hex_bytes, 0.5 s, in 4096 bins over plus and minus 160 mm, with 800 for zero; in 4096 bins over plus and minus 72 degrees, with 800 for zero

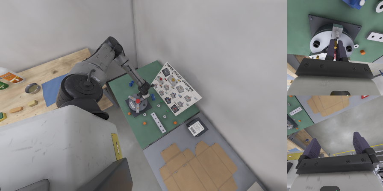R 288 222 -389, 0 100 0, 34 0 -94, 94. L 4 803 346, 0 100 0, 51 0 -86, 9. Base. Head 70 66. Camera 919, 0 91 41, 100 0 0

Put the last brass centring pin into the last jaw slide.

8008008008008008000008078018897F47F9800FEF800800800800800
